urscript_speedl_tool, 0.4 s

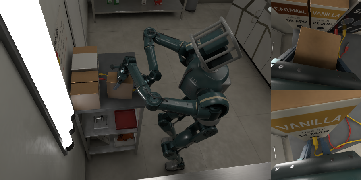R 62 1123 925, -56 82 11, 1 -12 99, 30. L -73 1050 928, -41 91 1, 2 0 100, 110. Base. Camera 1178, 4 77 63, 100 -5 0

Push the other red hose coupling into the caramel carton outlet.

speedl(in_tool([0.010, 0.097, -0.085, -0.04, -0.15, 0.10]), a=5) # right
rq_move(176) # right
speedl(in_tool([0.048, -0.022, -0.126, -0.02, 0.01, 0.02]), a=5) # left
rq_move(0) # left
set_base([0.000, 0.000, 0.000])
